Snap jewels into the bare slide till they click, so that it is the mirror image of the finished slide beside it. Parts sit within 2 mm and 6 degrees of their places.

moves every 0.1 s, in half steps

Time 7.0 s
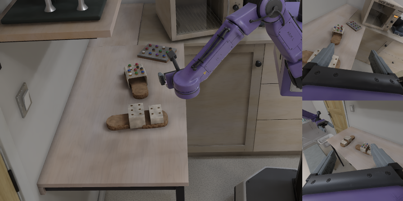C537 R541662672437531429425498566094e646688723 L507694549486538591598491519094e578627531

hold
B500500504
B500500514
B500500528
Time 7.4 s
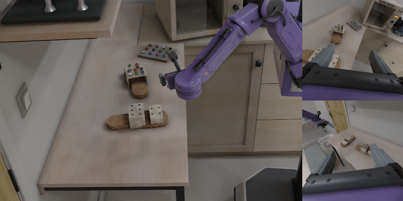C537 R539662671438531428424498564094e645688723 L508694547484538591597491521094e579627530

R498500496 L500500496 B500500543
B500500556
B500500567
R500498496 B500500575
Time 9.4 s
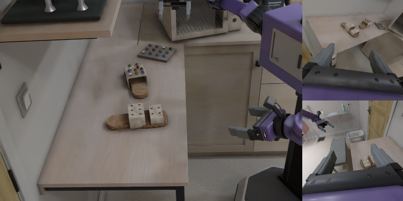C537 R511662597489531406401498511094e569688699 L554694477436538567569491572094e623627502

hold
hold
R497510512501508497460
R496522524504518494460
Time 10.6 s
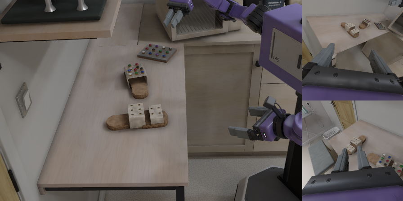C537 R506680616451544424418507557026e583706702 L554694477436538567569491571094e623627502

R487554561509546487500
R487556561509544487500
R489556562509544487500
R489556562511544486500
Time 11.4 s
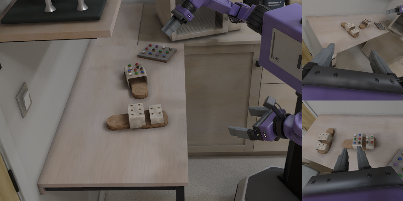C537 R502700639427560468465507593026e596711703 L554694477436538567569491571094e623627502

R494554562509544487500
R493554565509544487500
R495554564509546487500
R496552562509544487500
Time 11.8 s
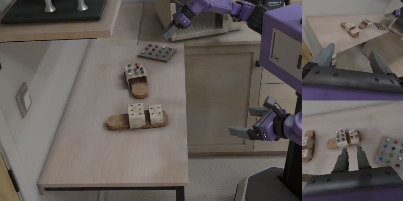C537 R500710651427567491492504600026e599709704 L554694477436538567569491572094e623627502

R496546553508538490500
R497536541507530492500
R498520525505518496500
hold
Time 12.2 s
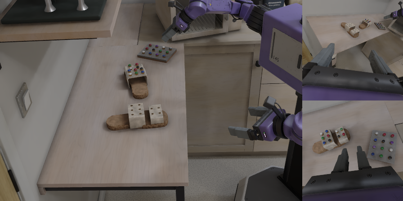C537 R500715657429570506508500600026e599706705 L554694477436538567569491572094e623627502

R502502504
hold
R500500500
R499500503
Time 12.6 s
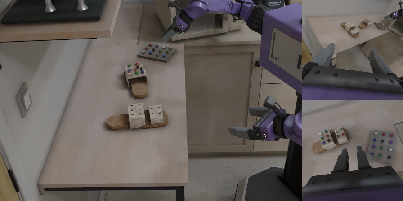C537 R500716658429570506509500600026e599706705 L554694477436538567569491572094e623627502

R499502522500502496500
R502508547501504493500
R504522575499504489500
R505536591499504487500
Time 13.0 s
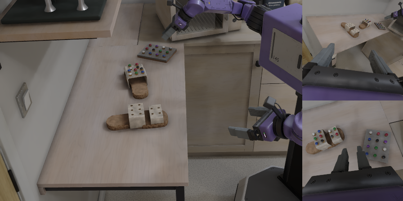C537 R500718666433574507510500599026e602707705 L554694477436538567569491571094e623627502

R504556599498506486500
R503570596499506483500
R503582582499506483500e534504497
R502584565498504486500
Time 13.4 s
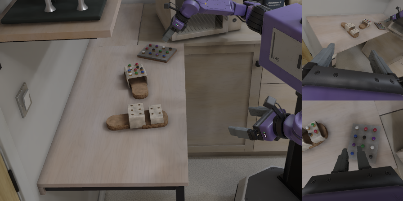C537 R501730682440580508514500599026e609710704 L554694477436538567569491572094e623627502

R501574546499504489500
R501558530498504492500
R502534514
hold
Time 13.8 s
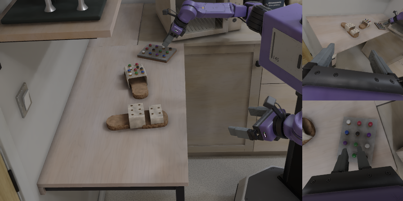C537 R501740687444583508516500599026e611710704 L554694477436538567569491572094e623627502

hold
hold
hold
R499520498
R498538496
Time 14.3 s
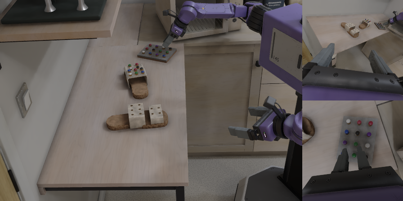C537 R501741687444583509516500599026e611711703 L554694477436538567569491572094e622627502

R499550498
R501542497
R502534499
R502524499
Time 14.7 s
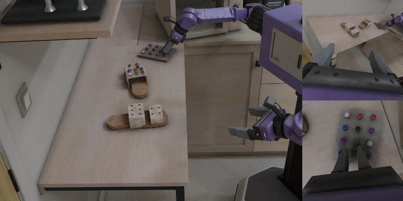C537 R501749687444583509516500599026e612712703 L554694477436538567569491572094e622627502

R500514500
R500506500
hold
R500500500502500499474
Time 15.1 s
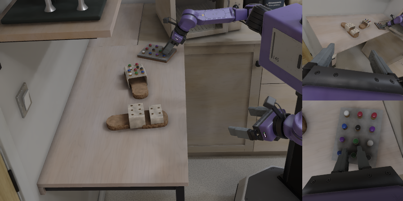C537 R501750687444583509516500599020e613713702 L554694477436538567569491572094e622627502

hold
hold
hold
R500496500
R500484500
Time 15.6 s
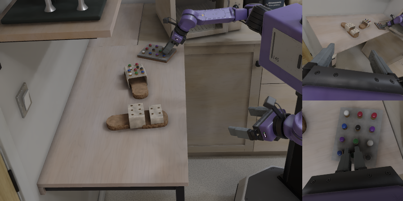C537 R501750687445583509516499599013e612712703 L554694477436538567569491572094e622627502

R500470496
R498460477500496500500
R497460451500492500500
R493462419500486500500
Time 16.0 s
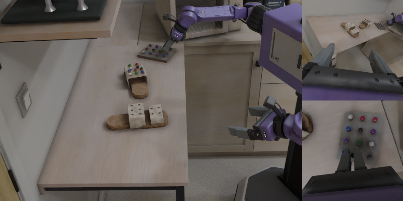C537 R501744684444583508514499599013e611711703 L554694477436538567569491572094e622627502

R490466397500484500500
R488470380498482501500
R488474373498482501500
R489478373498482501500
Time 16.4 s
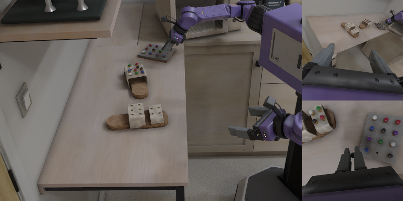C537 R499739664444583503504500600013e601708705 L554694477436538567569491572094e623627502

R489482373500482500500
R489486373499482498500
R489488373499482498500
R489488371499480498500
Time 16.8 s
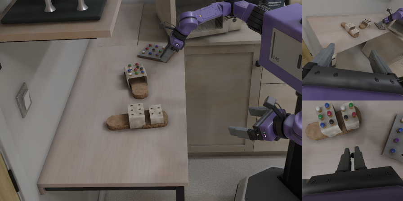C537 R497736645444583498495499600013e585701704 L554694477436538567569491572094e623627502

R489490371498480501500
R489492371498480501500
R489494373498482501500
R490494370500482500500
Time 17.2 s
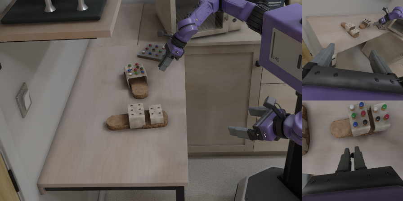C537 R495735619445583490482500598013e567689698 L554694477436538567569491572094e623627502

R489494371498482501500
R490496370498480501500
R489498371498480501500
R490500370498480501500e427458404
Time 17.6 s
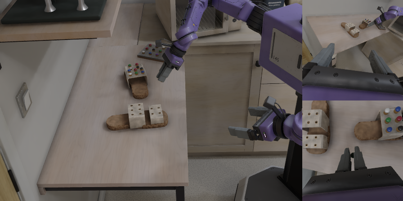C537 R493734597446583485471499596013e551676684 L554694477436538567569491572094e622627502

R489502371497482499500
R489506377497482499500
R490506388498484501500
R493506409498486501500
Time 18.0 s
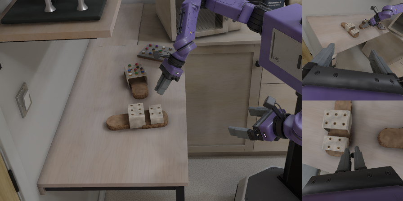C537 R491735578448583479463500593013e540671666 L554694477436538567569491572094e623627502

R494504430498490501500
R495504460
hold
R499500498
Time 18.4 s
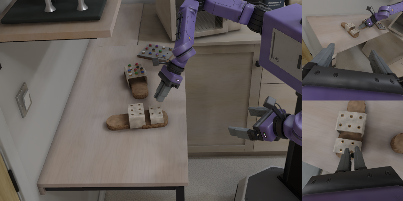C537 R490736566449583476458500591013e537671659 L554694477436538567569491572094e623627502

hold
hold
R498500481
R497500464
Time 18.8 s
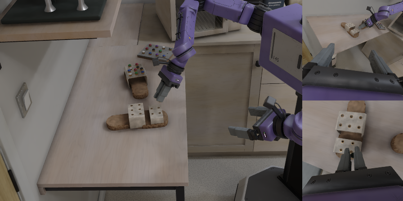C537 R490736566449583476458500591013e537671658 L554694477436538567569491572094e623627502

R495506447
R494510445
R496518453
R498520468
